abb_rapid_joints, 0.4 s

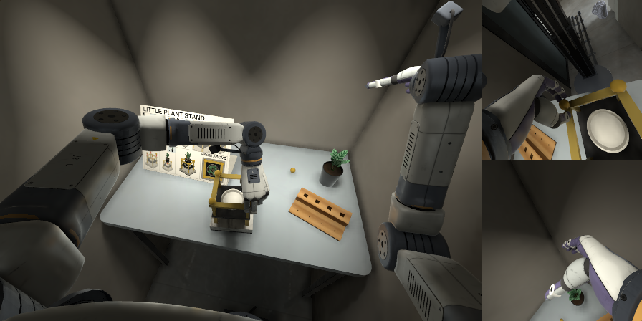R joints 46 13 -6 109 -5 -95 84, 678 -271 1321, 74 34 -57, 42 -91 0, 96, tips 15 -12 123, 21 106 124, 4 106 125, -13 107 122, -28 104 102. L joints 78 22 -100 82 117 -83 -106, 445 53 1008, 1 1 -100, 95 32 1, 29, tips 14 -25 124, 24 -69 125, 6 -69 126, -10 -41 62, -22 -40 56. Torso joints 860. Base. Camera 127 15 1569, 65 13 -75, 19 -98 0
T_ROB_R: MoveAbsJ [46.4,12.6,-6.1,108.9,-5.1,-94.7,84.3], vmax, fine, tool0;
T_ROB_R: g_MoveTo 96.0;
T_ROB_R: Set_thumb [15.0,-12.1,123.1];
T_ROB_R: Set_index [21.1,105.7,124.2];
T_ROB_R: Set_middle [4.0,106.3,125.3];
T_ROB_R: Set_ring [-12.5,106.7,121.6];
T_ROB_R: Set_little [-28.1,104.4,102.2];
T_ROB_L: MoveAbsJ [78.3,21.9,-99.6,81.7,117.1,-83.4,-106.2], vmax, fine, tool0;
T_ROB_L: g_MoveTo 28.8;
T_ROB_L: Set_thumb [14.4,-25.0,124.2];
T_ROB_L: Set_index [23.9,-68.6,125.3];
T_ROB_L: Set_middle [6.0,-68.9,125.5];
T_ROB_L: Set_ring [-9.7,-40.7,62.1];
T_ROB_L: Set_little [-21.5,-39.6,55.6];
Set_torso [859.6];
Set_base [0.0,0.0,0.0];

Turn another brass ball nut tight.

T_ROB_R: Set_thumb [14.9,-12.0,123.1];
T_ROB_R: Set_index [21.1,105.6,124.3];
T_ROB_R: Set_ring [-12.6,106.7,121.6];
T_ROB_L: MoveAbsJ [77.9,37.0,-100.9,99.0,110.4,-51.5,-61.9], vmax, fine, tool0;
T_ROB_L: g_MoveTo 30.1;
T_ROB_L: Set_thumb [15.4,-24.1,124.2];
T_ROB_L: Set_index [23.9,-69.6,125.3];
T_ROB_L: Set_middle [6.0,-68.7,125.4];
T_ROB_L: Set_ring [-9.7,-41.0,65.6];
T_ROB_L: Set_little [-21.5,-39.6,58.6];
Set_base [-0.1,0.0,0.0];
